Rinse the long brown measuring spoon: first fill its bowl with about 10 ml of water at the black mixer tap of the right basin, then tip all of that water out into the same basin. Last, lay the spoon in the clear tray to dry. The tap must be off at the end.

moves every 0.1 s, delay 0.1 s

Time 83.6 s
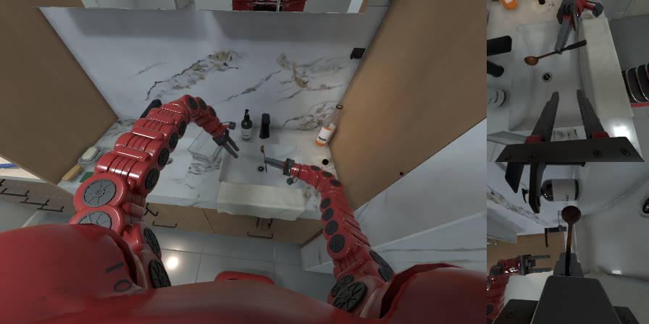C552 R526666384414513548504598480009e580638304 L491652382550586495489500401036e445573341

hold
R500498498 L502499498
hold
hold
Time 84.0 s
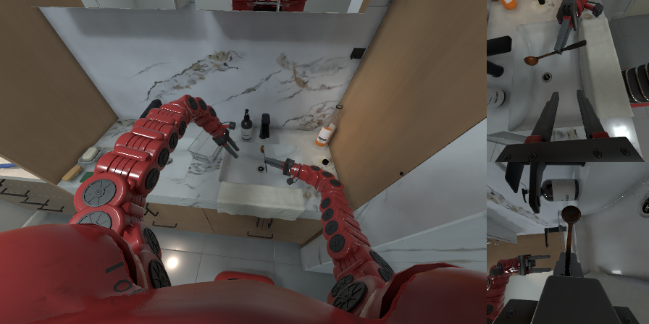C552 R526666384414513548504598480009e580638304 L491652382550586494489500401036e445573341

hold
hold
R498499497502499498500
R496500496504497496500
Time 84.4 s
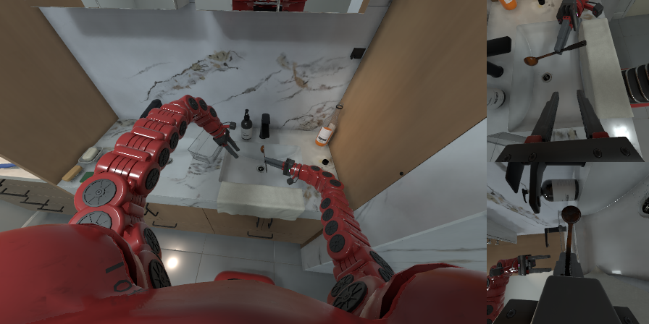C552 R526666384414513548504598480009e580638304 L492652382550586494489500401036e445573341

R492502495508494492500
R489503494511492488500
R486505493515488483500
R484506493518486479500
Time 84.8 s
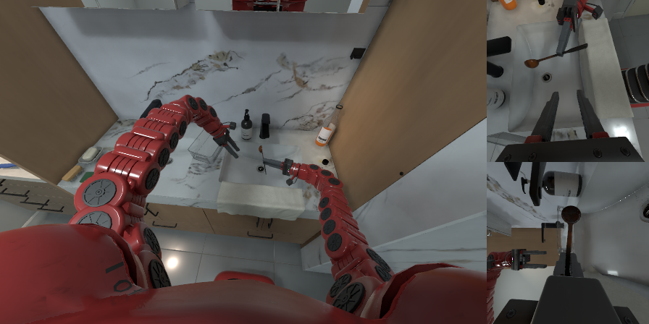C552 R524667383412517544514598489009e579638305 L491652382550586494489500401036e445573341

R483507492519484478500
R485507493520483477500
R487505493520482478500
R488504493520481478500
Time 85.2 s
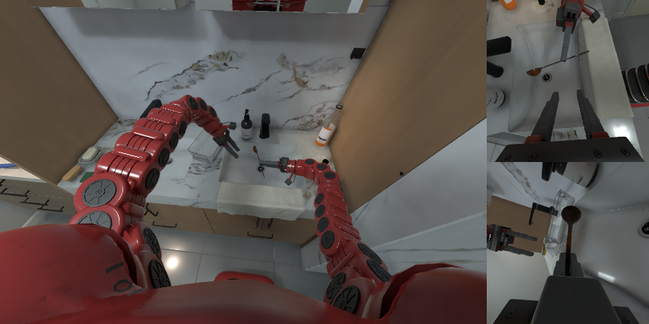C552 R519669381411531534537592513009e575636309 L492652382550586494489500401036e445573341

R489502495520481479500
R492500496521481479500
R493499496520480480500
R493498496520479480500
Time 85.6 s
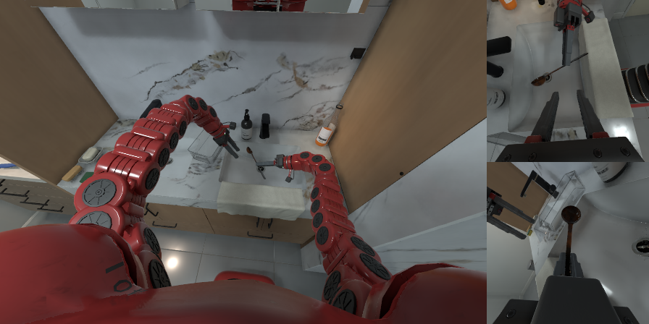C552 R516670380414544524551576541009e572632313 L492652382550586494489500401036e445573341

R493497497520478481500
R494496499520478481500
R495495499519478481500
R494494499519477482500
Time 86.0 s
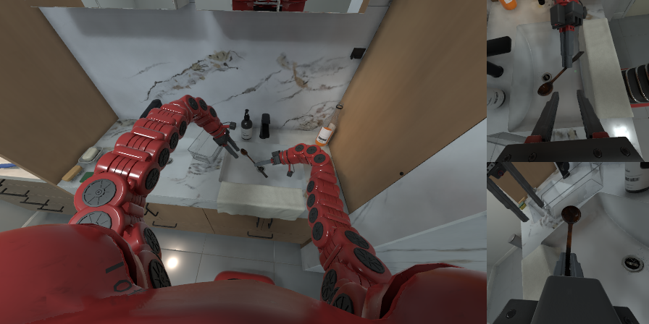C552 R514670379421559515551549571009e567625319 L491652382550586494489500401036e445573341

R494492499519476482500
R493491500519475483500
R492488501518475483500
R491487501518475483500
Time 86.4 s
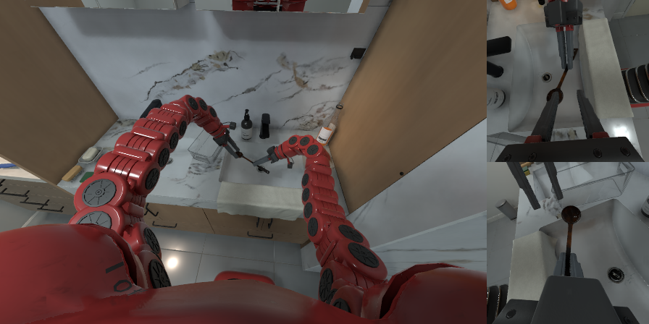C552 R512668379429570510539527588009e563621322 L492652382550586494489500401036e445573341

R491486501516477484500
R491487501514480486500
R493490501510484489500
R495493500507489492500
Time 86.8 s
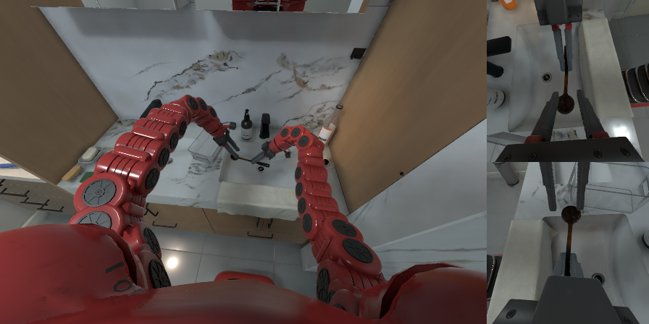C552 R510664380440580507518506598009e556615326 L492652382551586494489500401036e445573341

R498495500504493496500
R499497499502497498500
hold
hold
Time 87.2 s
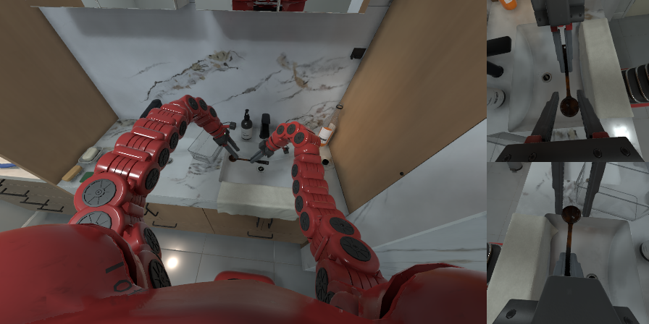C552 R509663380444582506510500599009e552612327 L492652382551586494489500401036e445573341

hold
hold
hold
hold
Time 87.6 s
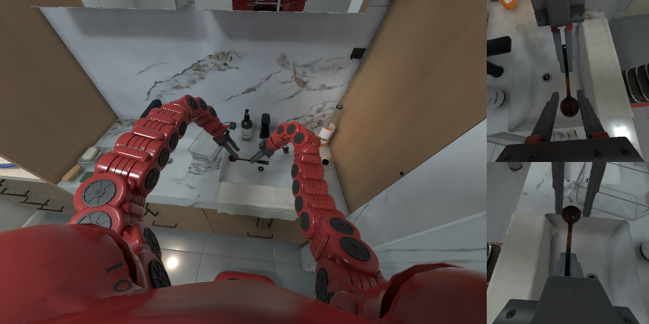C552 R509663380444583506511500599009e552612327 L492652382551586494489500401036e445573341

R500498500
hold
hold
hold
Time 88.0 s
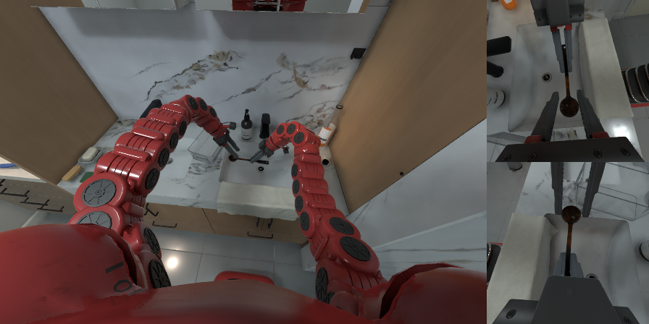C552 R509663380444582506511500599009e552612327 L492652382551586494489500401036e445573341

hold
L503503498500500500492
L505507498e501514501
L510515497e502526500
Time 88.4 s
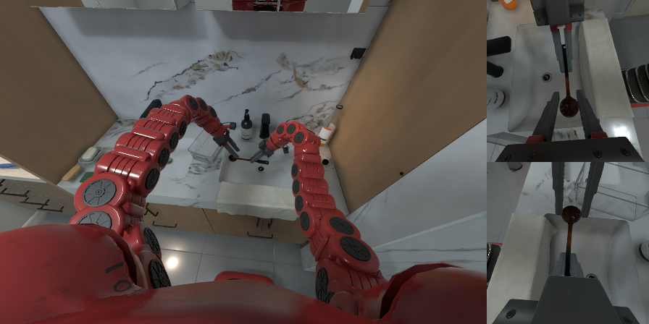C552 R509663380444582506511500599009e552612327 L492653382551586494489500401028e445573341

L513520497
R500499499 L515522497500500499500
L514520497
L511516497
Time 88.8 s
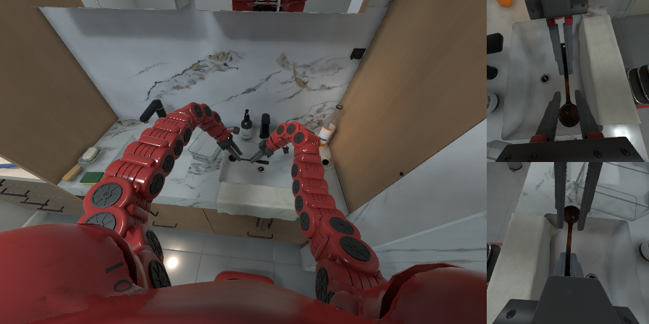C552 R509663380444583506511500599009e552612327 L496659382551586494489500401028e447580341

L508511497
hold
L502502499
hold
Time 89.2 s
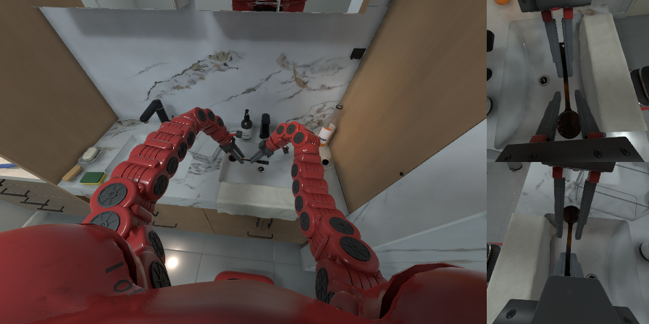C552 R509663380444582506511500599009e552612327 L498663381551586494489499401028e449584341

L500499499501499500472
hold
hold
L500498498500500500500
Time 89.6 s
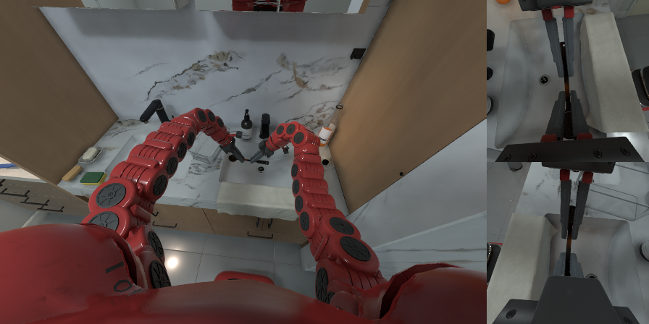C552 R508663380444582506510500599009e552612327 L498663381551586495490500401009e449584341

hold
hold
hold
hold
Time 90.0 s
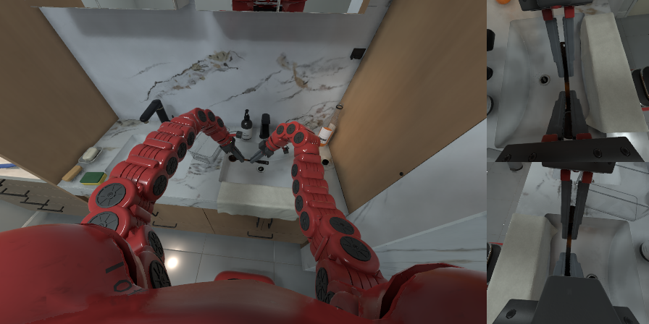C552 R509663380444582506510500599009e552612327 L498663381551586495490500401009e449584341

hold
hold
hold
hold
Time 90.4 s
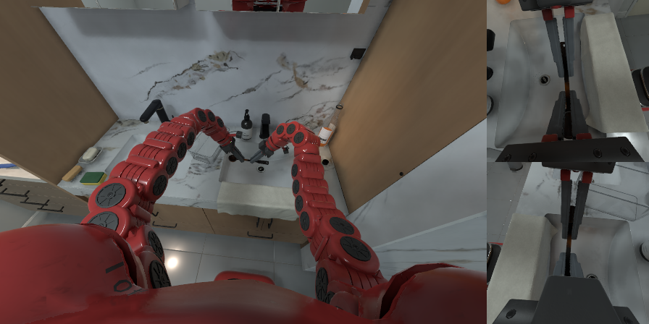C552 R509663380444582506510500599009e552612327 L498663381551586495490500401009e449584341

R501499500500500500528
hold
hold
hold
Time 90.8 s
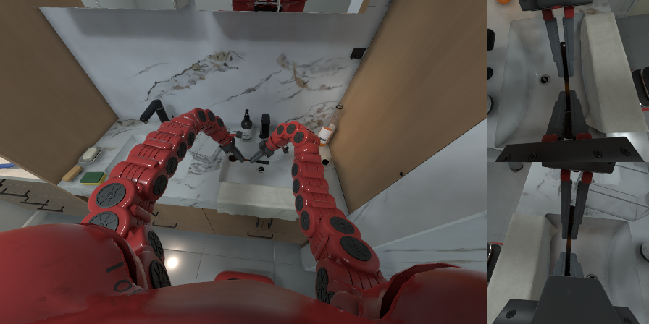C552 R509663381444582506510500599015e552612327 L498663381551586495490500401009e449584341

hold
hold
hold
hold
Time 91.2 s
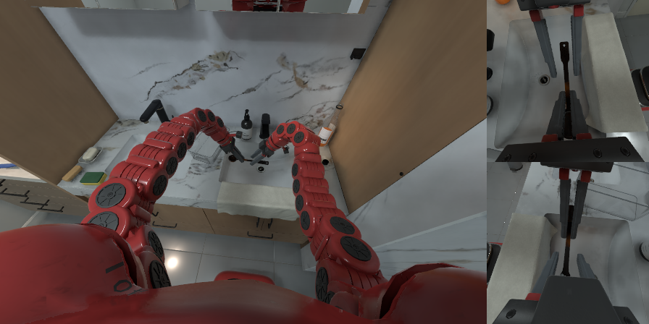C552 R509663381444582506510500599037e552612327 L498663381551586494489500401009e449584341

R502495498
R507488498
R518480497 L499497501500499500500
R532475496 L496496505500497499500
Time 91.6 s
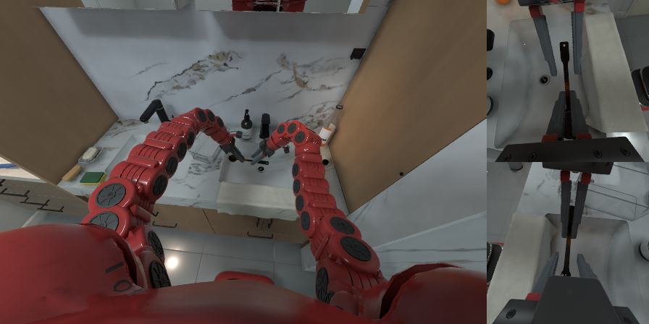C552 R510662380444582505510501599037e553611327 L498663381551586494490500401009e449584341

R546475495 L489493514501492498500
R557480493 L480489523501486497500
R559485493e544483496 L470484533502479497500
R552490493e541482496 L462480541502474498500e475497500
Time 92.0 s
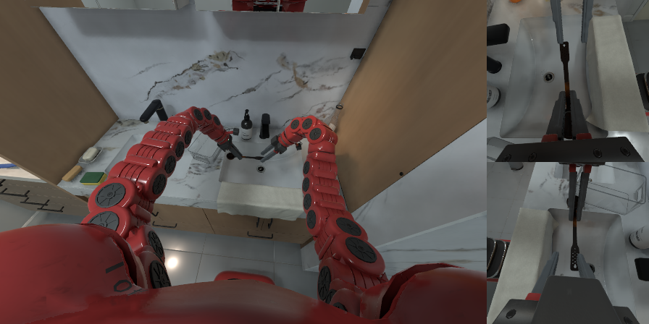C552 R524655379444583506511500599037e561608326 L494661386553585500499500400009e446584341

R537493494e531483497 L457479544502470498500e473496499
R521496496e518489498 L454479544503468499500e475498497
Re508493500 L452483541502466500500e478496495
L452486536502466501500e483497493
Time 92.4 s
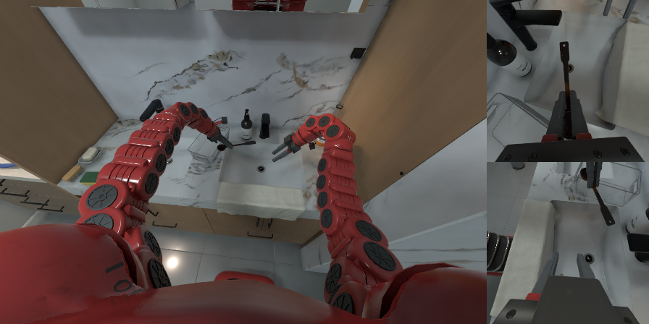C552 R535653378444582506510500599037e571604325 L481655400552584518530502405009e438581341

L454490531501465502500e488498492
L456494526500465502500e491498492
R500498499 L458497522499465502500e494498492
L461500517499465501500e498498493
